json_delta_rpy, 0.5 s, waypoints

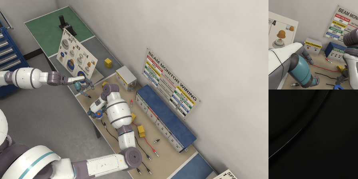R 509 -112 958, -1 0 -100, -88 48 1, 48, tips 21 21 153, 34 89 154, 8 89 154. L 590 27 1028, -5 -78 -63, -100 7 0, 29, tips 21 -24 153, 22 -92 155, 9 -54 92. Camera 116 -538 2293, 46 21 -86, 53 -85 8

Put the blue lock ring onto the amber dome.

{"right": {"position": {"x": -1.2, "y": 0.0, "z": -32.6}, "grip": 0.27, "thumb": {"thumb_x": 1.4, "thumb_y": 26.9, "thumb_z": -5.9}, "index": {"index_x": -1.6, "index_y": -14.5, "index_z": -3.1}, "middle": {"middle_x": -0.2, "middle_y": -12.4, "middle_z": -3.7}}, "left": {"position": {"x": 0.0, "y": -0.3, "z": 0.2}, "thumb": {"thumb_x": -0.2, "thumb_y": 0.0, "thumb_z": 0.0}, "index": {"index_x": 0.1, "index_y": -0.7, "index_z": 0.0}, "middle": {"middle_x": 0.0, "middle_y": -0.4, "middle_z": 0.0}}}
